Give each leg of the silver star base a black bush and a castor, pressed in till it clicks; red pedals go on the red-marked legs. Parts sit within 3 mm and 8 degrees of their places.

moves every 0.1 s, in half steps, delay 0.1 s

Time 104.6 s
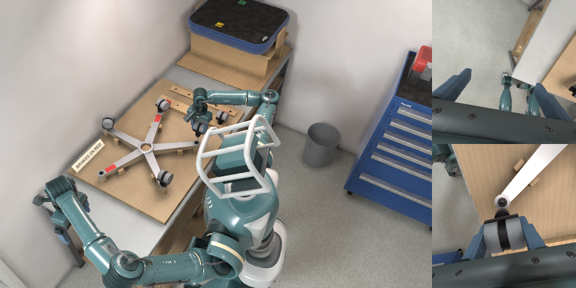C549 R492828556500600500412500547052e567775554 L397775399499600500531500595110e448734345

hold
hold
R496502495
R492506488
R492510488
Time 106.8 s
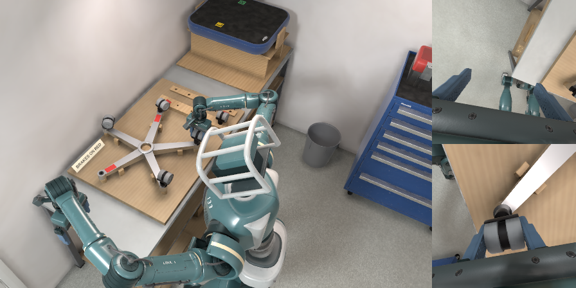C549 R490839553497600499412498547052e566775554 L397775398499600500531500595110e448734345

R501532502494500496500
R501536502492500490500
hold
hold
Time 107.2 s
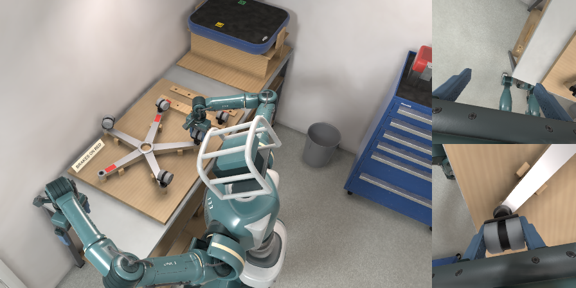C549 R490839553499600498412500547053e565775555 L397775398499600501531500595110e448734345

hold
R503528501496500495500
R503518501499500496500
R503508501501500497500
R503500501503500497500
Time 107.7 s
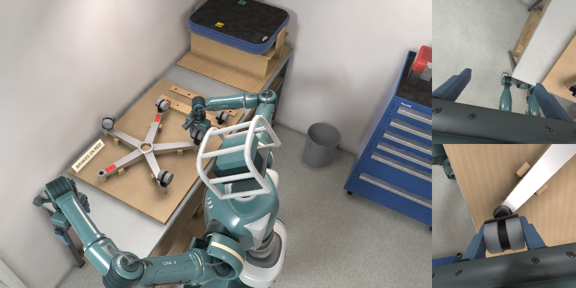C549 R490839553499600498412500547052e565775555 L397775399499600500530500595110e448734345

R500494500
R500490500
hold
R502490499504500499500
